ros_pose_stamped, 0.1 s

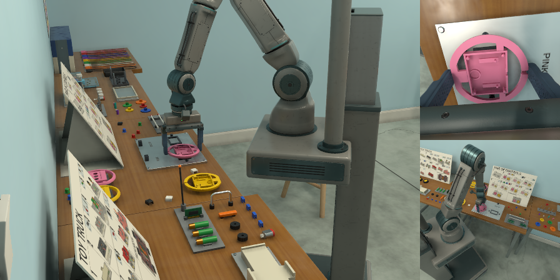R 395 127 32, 3 1 -100, 86 50 3, 102. Base. Camera -94 1601 674, 24 -90 -37, -97 -25 -3
pose: {position: {x: 0.3952, y: 0.1268, z: 0.0320}, orientation: {x: 0.498, y: 0.867, z: 0.009, w: 0.011}}
gripper: {position: 0.1024}
base: {forward: 0.0000, left: 0.0000, turn_left: 0.000}

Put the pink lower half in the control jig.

pose: {position: {x: 0.3955, y: 0.1268, z: 0.0299}, orientation: {x: 0.498, y: 0.867, z: 0.005, w: -0.001}}
gripper: {position: 0.0926}
